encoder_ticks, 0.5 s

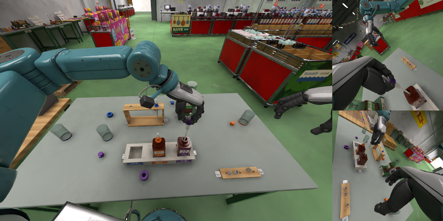R joints 73 74 -38 112 105 -82 -17, 438 -311 1093, 1 0 -100, 58 82 0, 68, tips 15 5 124, 23 88 126, 6 88 125. L joints 106 34 -86 117 94 -53 10, 410 -6 1060, 0 -9 -100, -26 96 -9, 6, tips 15 -36 124, 24 -57 126, 6 -57 124. Torso joints 283. Base. Head 12 45. Camera 157 17 1341, 70 15 -70, 21 -98 0
2874,2889,1613,3323,3241,1116,1853,68,15,5,124,23,88,126,6,88,125,3249,2439,1075,3376,3114,1444,2164,6,15,-36,124,24,-57,126,6,-57,124,283,0,0,2048,2185,2555

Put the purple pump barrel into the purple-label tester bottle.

2870,2890,1611,3324,3240,1119,1852,68,15,5,124,23,88,126,6,88,125,3170,2443,1002,3391,2993,1518,2179,0,16,-42,122,23,-52,124,6,-56,124,284,0,0,2048,2185,2555
